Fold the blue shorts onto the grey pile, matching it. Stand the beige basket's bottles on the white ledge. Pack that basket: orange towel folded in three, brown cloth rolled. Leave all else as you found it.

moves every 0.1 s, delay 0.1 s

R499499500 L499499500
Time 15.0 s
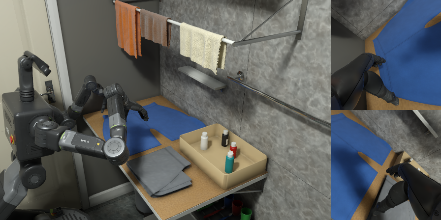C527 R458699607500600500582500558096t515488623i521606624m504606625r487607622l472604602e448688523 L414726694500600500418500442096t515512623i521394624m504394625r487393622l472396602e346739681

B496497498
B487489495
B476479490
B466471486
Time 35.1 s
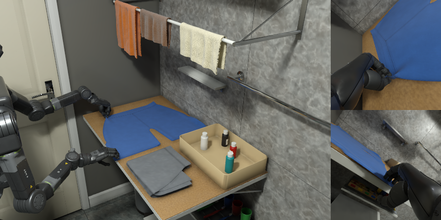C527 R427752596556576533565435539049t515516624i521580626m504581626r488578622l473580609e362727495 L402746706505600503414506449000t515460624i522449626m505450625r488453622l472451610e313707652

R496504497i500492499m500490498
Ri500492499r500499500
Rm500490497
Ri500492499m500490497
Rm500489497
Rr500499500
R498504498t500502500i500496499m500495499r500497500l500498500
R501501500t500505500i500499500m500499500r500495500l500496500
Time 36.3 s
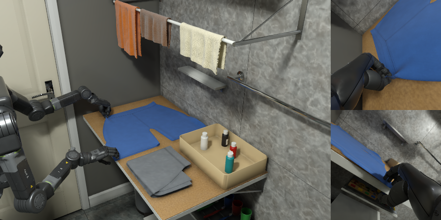C527 R428751597555577533566436539041t515521624i521577626m504578625r488573622l472575609e362727495 L402746706505600503414506449000t515460624i522449626m505450625r488453622l472451610e313707652

R505495502t500503500r500495500l500495500
R504495502t500503500r500495500l500495500
R504495502t500503500r500495500l500495500
R502496501t500504500r500495500l500495500
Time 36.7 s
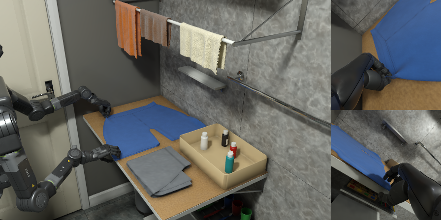C527 R430749598555577532566436539039t515525624i521578625m504579625r488567622l472569609e364727496 L402746706505600503414506449000t515460624i522449626m505450625r488453622l472451610e313707652

R501496501t500504500r500495500l500495500
R501496500t500504500r500495500l500495500
R501496500t500504500r500495500l500495500
R501497500r500494500l500495500
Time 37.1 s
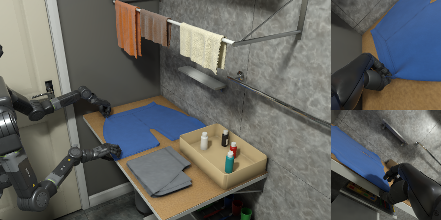C527 R430748598555577532566436539034t515529624i521578625m504579625r488560622l472563609e365727497 L402746706505600503414506449000t515461624i522449626m505450625r488453622l472451610e313707652

R501497500t500503500r500494500l500494500
R501497500t499503500r500494500l500494500
R501497500t499503500r500494500l500494500
Rt500504500r500494500l501494500
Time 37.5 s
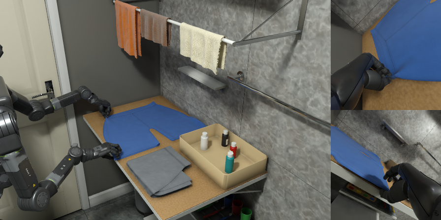C527 R430746598555577532566436539031t515533624i521578625m504579625r488553622l472556609e365727497 L402746706505600503414506449000t515461624i522449626m505450625r488453622l472451610e313707652

Rt500504500r500494500l501494500
Rt500504500
Rt500504500
Rt500504500
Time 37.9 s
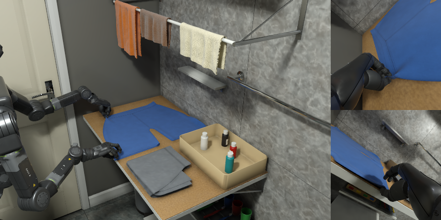C527 R431746598555577532566436539026t515537625i521578625m504579625r488547622l473549609e365727497 L402746706505600503414506449000t515461624i522449626m505450625r488453622l472451610e313707652

Rt500505500
Rt500505500
Rt500507500
Rt500505499r499505500l499503500
Rt501509497i500496500m500497500r500526499l499522500
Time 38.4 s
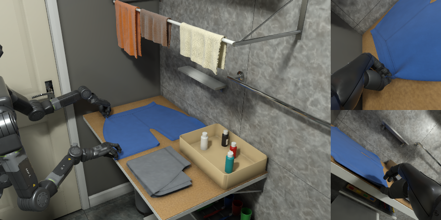C527 R430746598555577533566436539023t515541625i521578625m504579625r488547622l473549609e365727497 L402746706505600503414506449000t515461624i522449626m505450625r488453622l472451610e313707652

Rt501509496i500495499r500525500l500525500
Ri500496500
Ri500498500r501506500l501508499
R502498501
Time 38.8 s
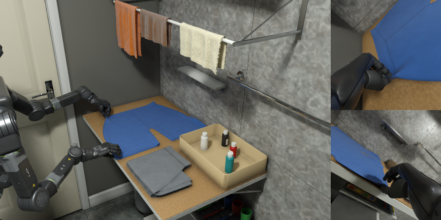C527 R430747598555577532566436539017t515543625i521574625m504576625r487571622l472572610e365727497 L402746706505600503414506449000t515461624i522449626m505450625r488453622l472451610e313707652

Ri500499500m500499500
Rr500499500
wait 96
R502497501
R502495501
R503494502
R504495502t501506499i500499500
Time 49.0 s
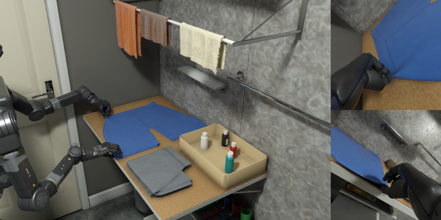C527 R430746598555577532566436539014t515545623i521573625m504575625r488571622l472573609e365727497 L402746706505600503414506449000t515461624i522449626m505451625r488453622l472451610e313707652

R503497501t500503499
R503498501t499494502m500498500r500497500l500497500
Rt499496502i500496500m500495500r500494500l500495500
Rl500495500
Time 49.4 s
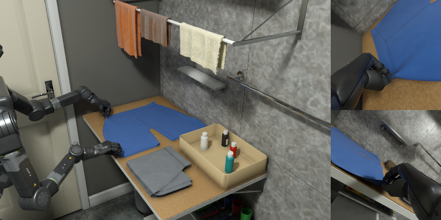C527 R431745599555577532566436539008t516550622i521572625m504575625r488570622l472573609e366727497 L402746706505600503414506449000t515461624i522449626m505451625r488453622l472451610e313707652

Ri500496500m500495500r500494500l500495500
Rt500501500i500496500m500495500r500494500l500495500
Ri500496500m500495500r500494500l500495500
Ri500496500m500495500r500494500l500495500
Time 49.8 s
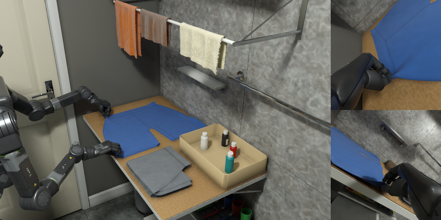C527 R432745599555577532566436539006t515546624i521567625m504569625r488563622l472566609e366727498 L402746706505600503414506449000t515461624i522449626m505451625r488453622l472451610e313707652

Ri500496500m500495500r500494500l500495500
Ri500496500m500495500r500494500l500495500
Ri500495500m500495500r500494500l501495500
Ri500495500m500495500r500494499l501495500
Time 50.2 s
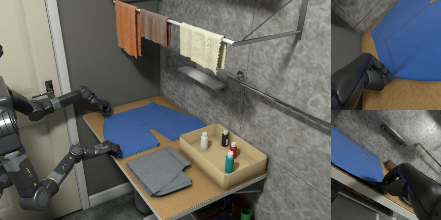C527 R432745599555577532566436539001t515547624i521562625m504562625r488556622l472560609e366727498 L402746706505600503414506449000t515461624i522449626m505451625r488453622l472451610e313707652

Ri500494500m500495500r500494499l500495500
Ri500494500m500494500r500495500l500495500
R500499500i500493499m500494499l500495500
Ri500492499m500493499l500495500
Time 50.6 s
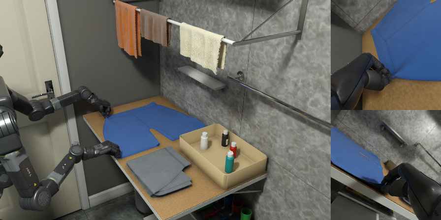C527 R432745599555577532566436539000t515544625i521559626m504558626r488549622l472554609e366727498 L402746706505600503414506449000t515461624i522449626m505451625r488453622l472451610e313707652

Rt500501499i500491499m500493499
Rt500501499m500493499
Ri500491498m500493499
Rt501515495i499491496m500496497
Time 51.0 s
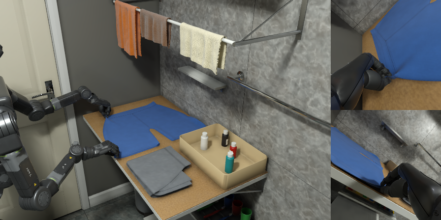C527 R432744599555577532566436539000t514539626i522553627m504551626r488547622l472549609e366727498 L402746706505600503414506449000t515461624i522449626m505451625r488453622l472451610e313707652

Rt503529489i498485494m501494496
Rt505541481i497480491m501491494
hold
hold
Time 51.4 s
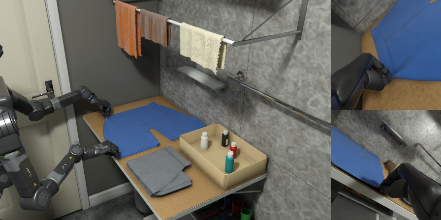C527 R432744599555577532566436539000t515540626i521552626m504550625r488547622l472549609e366727498 L402746706505600503414506449000t515461624i522449626m505451625r488453622l472451610e313707652

Ri497479490
hold
R500497500 L499501501501500500500
R500493500 L498498500501500499500
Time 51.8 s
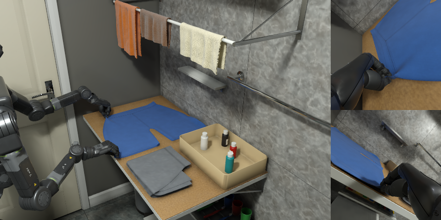C527 R432744599555577532566436539000t515543625i522553627m502550625r488547622l472549609e366727498 L402746706505600503414506449000t515461624i522449626m505451625r488453622l472451610e313707652

R500489500e505498499 L497495500502500497500
R499485500e506498499 L497491500503500496500
R498482499 L496488499504500495500
R498480498 L496486497504500493500
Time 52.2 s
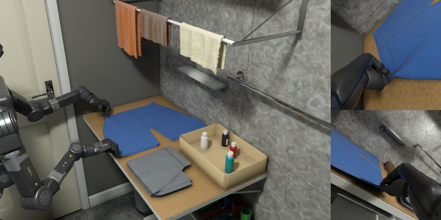C527 R431740599555577532566436539000t515543625i522554627m502550625r488547622l472549609e368726497 L402744706509599506414511449000t515461624i522449626m505451625r488453622l472451610e310709652

R497478497500500501500 L494485496504500492500
R496477496499500501500 L492484495505500492500
R495478495499500501500 L492485495505500492500
R494481495499500501500 L492488495504500493500
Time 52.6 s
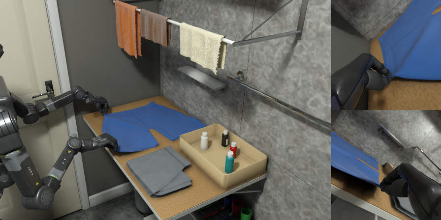C527 R430732599554577532567437539000t515543625i522554627m502551625r488547622l472549609e369726497 L400739706519598512416522450000t515461624i522449626m505451625r488453622l472451610e304711650

R494484496 L492490495504500494500
R495487496500500501500 L493492495503500495500
R496491497500500501500 L495494497502500497500
hold
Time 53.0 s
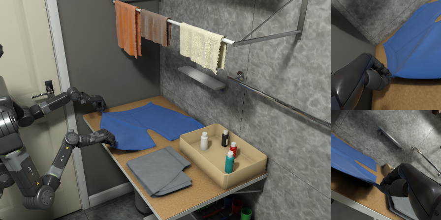C527 R428726597553578532567438540000t515543625i522554627m502551625r488547622l472549609e369726498 L397735704528595517419532452000t515461624i522449626m505451625r488453622l472451610e298714648

L500498499
hold
hold
hold
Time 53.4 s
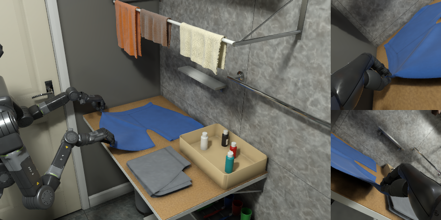C527 R428725597553579531568438540000t515543625i522554627m502551625r488547622l472549609e370726498 L397734704528594518419533452000t515461624i522449626m505451625r488453622l472451610e297714647

hold
R500499498
R500499497
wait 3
R497496497e503499499 L497498497501500499500
R495493496500501501500 L494497496501500498500
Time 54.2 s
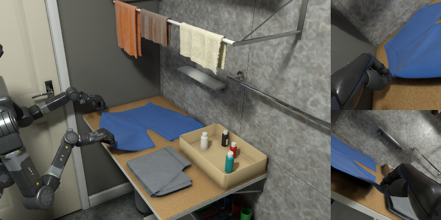C527 R427725597553579531568438540000t515543625i522554627m502551625r488547622l472549609e370726497 L397734704529594518419534452000t515461624i522449626m505451625r488453622l472451610e297714647

R493491494 L492496495501500497500
R491490493499500501500 L491495495502500497500
R490490493 L490494494502500497500
R489488493499500501500 L489494493502500497500
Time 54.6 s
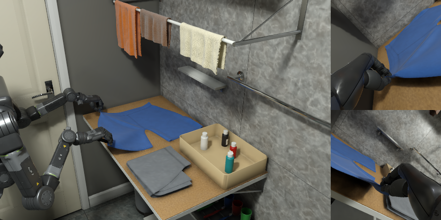C527 R425722595552579531569439540000t515543625i522554627m502551625r488547622l472549609e369726496 L394733702532593519420537453000t515461624i522449626m505451625r488453622l472451610e293715646

R489487492 L489494493502500496500
R488486492500500502500 L488494493503500496500
R488487491 L488494492503500496500
R488487492499500501500 L488494493502500496500
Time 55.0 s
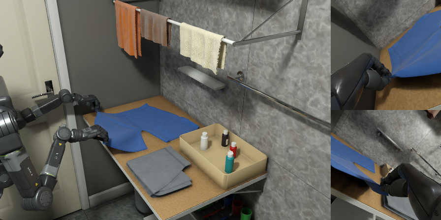C527 R420717592551581530569441541000t515544625i522554627m502551625r488547622l472549609e368726496 L390731700537590522422543454000t515461624i522449626m505451625r488453622l472451610e287717643

R490488493499500501500 L490494494501500497500
R492490494 L492496494501500498500
R493492494499500501500 L493496495502500498500
R494493495 L494497496502500498500
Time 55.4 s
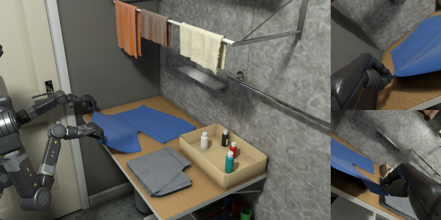C527 R416713590550582529570442541000t515544625i522554627m502551625r488547622l472549609e366727496 L386729697541588524424547455000t515461624i522449626m505451625r488453622l472451610e281718640

L497497497
R499498498
hold
hold
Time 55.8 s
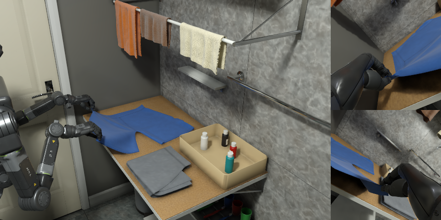C527 R414711589549582529570443542000t515544625i522554627m502551625r488547622l472549609e366727497 L384728696542587526425550456000t515461624i522449626m505451625r488453622l472451610e279719639

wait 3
L500499500
hold
R503495500e506499503 L501498500500499500500
R507489503500500501500e511498511 L502495500500497500500
R510483506e519496517 L504492500499496500500
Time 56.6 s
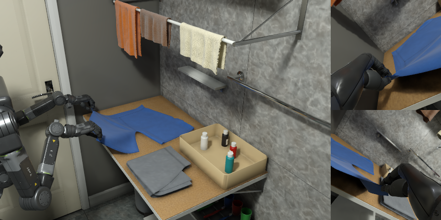C527 R414710589549582529571443542000t515544625i522554627m502551625r488547622l472549609e367727497 L384728697542587526426549455000t515461624i522449626m505451625r488453622l472451610e279719639

R512480508499500502500e528492519 L505491500499495501500
R514479509e532489520 L506491501500494501500
R517477511499500502500e536486521 L507490502500494501500
R519477512499500502500e538483522 L507490502499493501500
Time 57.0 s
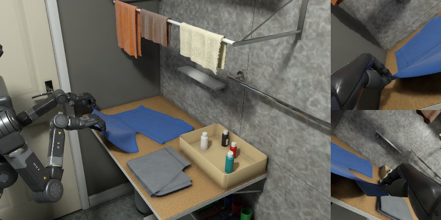C527 R421701594547584528572445543000t515544625i522554627m502551625r488547622l472549609e381722507 L386725697539588529429548448000t515461624i522449626m505451625r488453622l472451610e286721636

R521476514499500502500e540478520 L508488502499492502500
R523477515499499502500e537476519 L509489502499492502500
R525478516499499503500e529478520 L510489503499492502500
R525480516499498503500e526478517 L510491503499493501500
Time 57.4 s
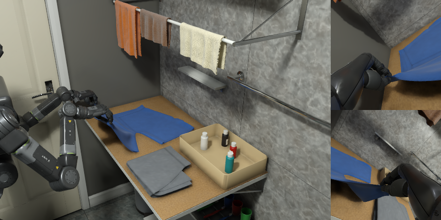C527 R429693599545585527573448544000t515544625i522554627m502551625r488547622l472549609e393715513 L389721699534589531434546441000t515461624i522449626m505451625r488453622l472451610e294722634

R524482516499498502500e527476512 L509491504499493501500
R523484514499498502500e523478510 L509493503499494502500
R521487513499498502500e515483511 L508493503499494502500
R518489512e513484510 L508494502499495501500
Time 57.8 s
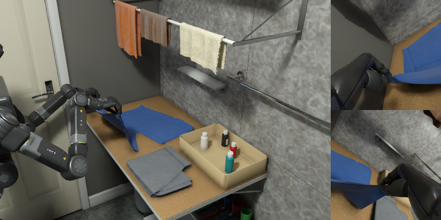C527 R439686606541588526574452547000t515544625i522554627m502551625r488547622l472549609e403706519 L393718701529590532439543434000t515461624i522449626m505451625r488453622l472451610e303721634

R516491511500499501500e516482505 L507494502500496500500
R512493508500499501500e515484501 L505495501500497500500
hold
R501498499
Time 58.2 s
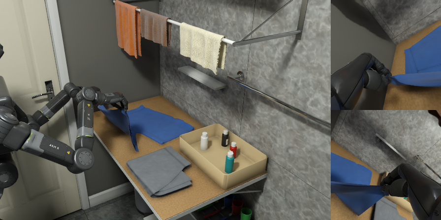C527 R445684611539589526574454549000t515544625i522554627m502551625r488547622l472549609e409699522 L396717702527591533442542430000t515461624i522449626m505451625r488453622l472451610e309720634

hold
hold
R499499499
hold
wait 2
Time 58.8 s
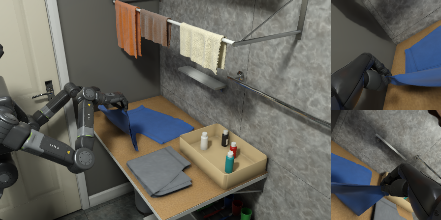C527 R445684611539588526574453548000t515544625i522554627m502551625r488547622l472549609e410699522 L396717702527591533442542430000t515461624i522449626m505451625r488453622l472451610e309720634

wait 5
B503500500
B512500500
B525500500
B536500501
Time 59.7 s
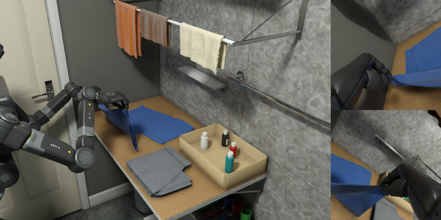C527 R446683612539588526574453548000t515544625i522554627m502551625r488547622l472549609e411699523 L398716703527590533442543430000t515461624i522449626m505451625r488453622l472451610e311720635

B545500501
B552500501
B555500501
B555500501
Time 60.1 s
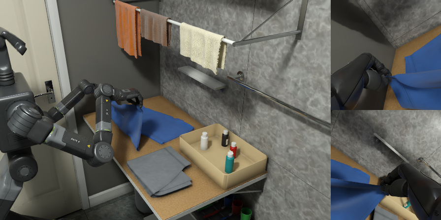C527 R465684624539588526574453549000t515544625i522554627m502551625r488547622l472549609e428699533 L416717714527591533442542430000t515461624i522449626m505451625r488453622l472451610e327720644

B552501501
B547501501
B539500501
B528500500
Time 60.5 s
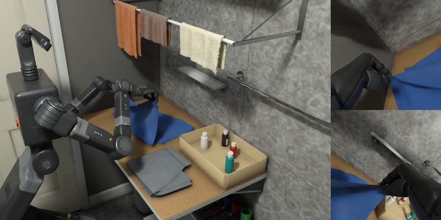C527 R484684636538589526574454549000t515544625i522554627m502551625r488547622l472549609e447699545 L435717726526591533443542430000t515461624i522449626m505451625r488453622l472451610e346720656

B516500500
hold
hold
hold
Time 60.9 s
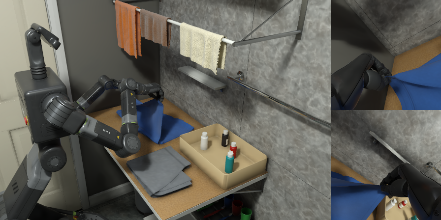C527 R489683638539588526574453549000t515544625i522554627m502551625r488547622l472549609e454699549 L439717729526591533443542430000t515461624i522449626m505451625r488453622l472451610e353720660

hold
hold
hold
hold
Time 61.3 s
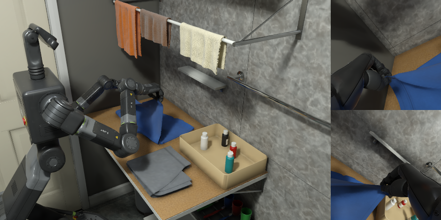C527 R489684638538589526574454549000t515544625i522554627m502551625r488547622l472549609e454699549 L439717729526591533443542430000t515461624i522449626m505451625r488453622l472451610e353720660

hold
hold
R500499499
hold
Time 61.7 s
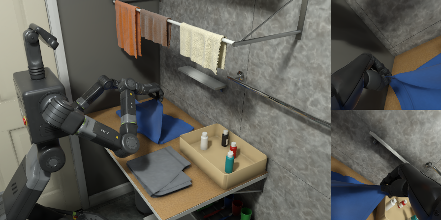C527 R488683638539588526574453549000t515544625i522554627m502551625r488547622l472549609e454699549 L439717729526591533443542430000t515461624i522449626m505451625r488453622l472451610e353720660

hold
hold
hold
hold
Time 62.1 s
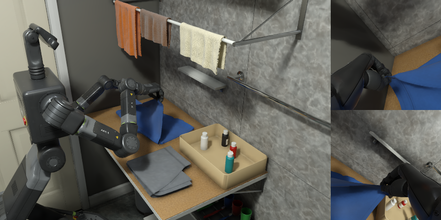C527 R489684638539588526574453549000t515544625i522554627m502551625r488547622l472549609e454699549 L439717729526591533443542430000t515461624i522449626m505451625r488453622l472451610e353720660

hold
hold
hold
hold
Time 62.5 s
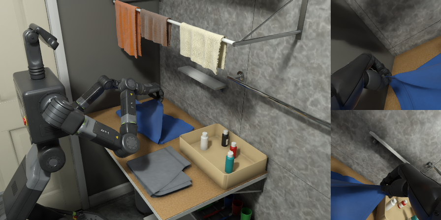C527 R489684638539588526574453549000t515544625i522554627m502551625r488547622l472549609e454699549 L439717729526591533443542430000t515461624i522449626m505451625r488453622l472451610e353720660

hold
hold
hold
R499499498
R498499498 L498499498 B501500500
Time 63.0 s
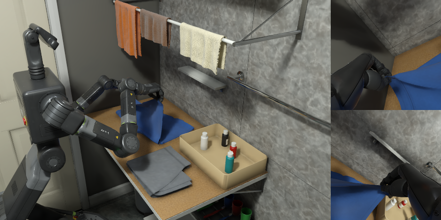C527 R489684638539588526574453549000t515544625i522554627m502551625r488547622l472549609e454699549 L439717729526591533443542430000t515461624i522449626m505451625r488453622l472451610e353720660

R496499497 L497499497 B503500500
R495499497 L495499497 B505500500
R495499496 L494499496 B507500500
R493499495 L492499496 B508500499
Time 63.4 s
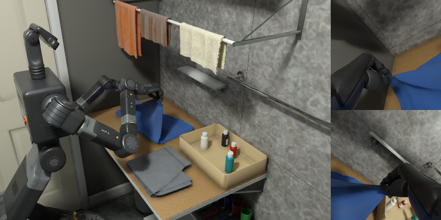C527 R488684638539588526574453549000t515544625i522554627m502551625r488547622l472549609e455699550 L439717729526591533443542430000t515461624i522449626m505451625r488453622l472451610e353721660

R492499494 L492499495 B509500499
R490499493 L490498494 B511500500
R489499493 L488498493 B512500500
R488499493 L488499493 B513500499
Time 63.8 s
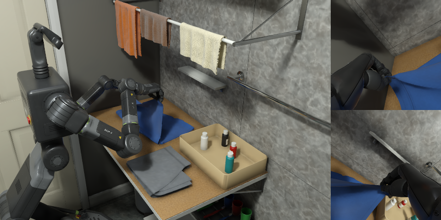C527 R489684638539588526574453549000t515544625i522554627m502551625r488547622l472549609e458701551 L439717729526591533443542430000t515461624i522449626m505451625r488453622l472451610e354722661

R487499493 L487499492 B514500499
R486499492 L486499492 B515500500
R486499492 L485499492 B515500500
R485499491 L485499491 B515500499
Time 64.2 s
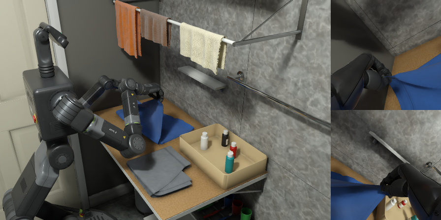C527 R489684639539588526574453549000t515544625i522554627m502551625r488547622l472549609e461702553 L439717729527591533443542430000t515461624i522449626m505451625r488453622l472451610e354723662

R485499491 L484499490 B516500499
R485499491 L484498491 B517500499
R485499491 L485499492500499500500 B517500500
R486499491e500501497 L486499492 B516500500
